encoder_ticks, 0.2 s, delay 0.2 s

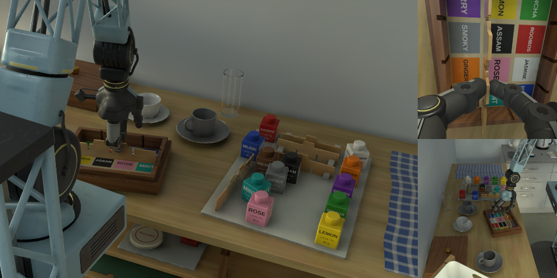R joints -5 21 8 139 -6 13 2, 506 105 101, 12 6 -99, 95 28 13, 0, tips 0 -12 176, 30 94 176, 0 10 178, -30 94 177. Torso joints 582. Base. Camera -494 -529 849, 79 31 -53, 40 -91 7
1996,2290,2144,3624,1975,2194,2071,0,0,-12,176,30,94,176,0,10,178,-30,94,177,582,0,0,2048

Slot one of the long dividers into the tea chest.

1993,2296,2141,3625,1973,2187,2072,0,0,-1,171,30,95,176,0,-8,170,-30,94,177,582,0,0,2048
